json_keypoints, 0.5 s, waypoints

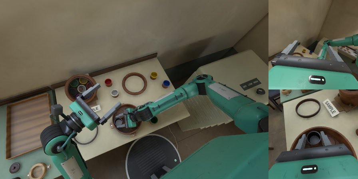R 435 117 63, 29 72 -63, 94 -35 2, 53. L 468 110 443, 29 -96 -7, -95 -29 13, 110. Camera 279 116 871, 34 -23 -91, -50 -86 3
{"right": {"points": [400.4, 30.0, 138.9, 400.7, 129.4, 62.5, 468.8, 103.8, 64.1]}, "left": {"points": [433.4, 224.3, 451.7, 406.1, 90.5, 452.0, 529.2, 128.6, 434.5]}}

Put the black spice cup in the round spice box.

{"right": {"points": [400.9, 29.5, 137.4, 393.6, 131.7, 60.9, 475.7, 100.8, 62.2]}, "left": {"points": [433.5, 224.1, 451.7, 406.2, 90.4, 451.8, 529.3, 128.5, 434.5]}}
